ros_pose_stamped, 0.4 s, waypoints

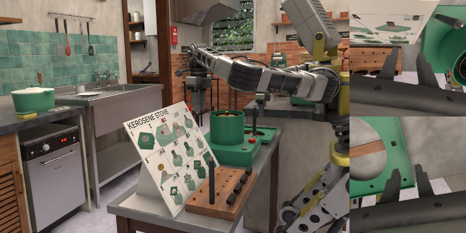R 342 -349 868, 0 0 -100, -1 -100 0, 26. L 466 259 1006, 1 0 -100, -20 -98 0, 32. Base. Camera 35 1324 1207, 44 -87 -20, -90 -44 -4
right_pose: {position: {x: 0.3424, y: -0.3491, z: 0.8678}, orientation: {x: 1.000, y: -0.003, z: -0.001, w: 0.001}}
right_gripper: {position: 0.0261}
left_pose: {position: {x: 0.4655, y: 0.2591, z: 1.0064}, orientation: {x: 0.995, y: -0.101, z: 0.004, w: 0.001}}
left_gripper: {position: 0.0320}
base: {forward: 0.0000, left: 0.0000, turn_left: 0.000}

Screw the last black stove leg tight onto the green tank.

right_pose: {position: {x: 0.3424, y: -0.3491, z: 0.8677}, orientation: {x: 1.000, y: -0.003, z: -0.001, w: 0.002}}
left_pose: {position: {x: 0.4144, y: 0.3595, z: 0.9924}, orientation: {x: 0.993, y: 0.117, z: 0.000, w: 0.000}}
